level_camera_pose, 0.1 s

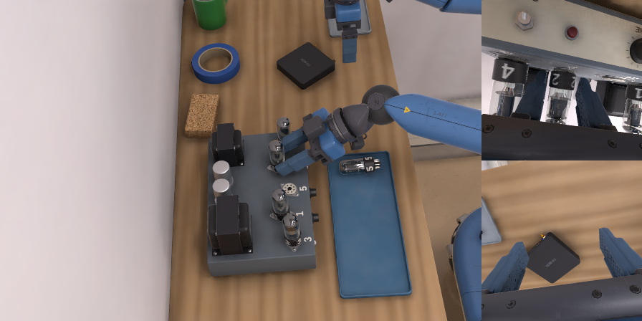R 104 1100 1177, 0 100 0, 2 0 -100, 94. L -49 1132 890, -87 47 -13, 15 1 -99, 41. Camera 1217, -9 78 62, 99 11 0
R526775544500600500502500400094 L488783473413547487515501401041

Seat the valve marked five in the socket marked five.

L496779474417555488515500401041
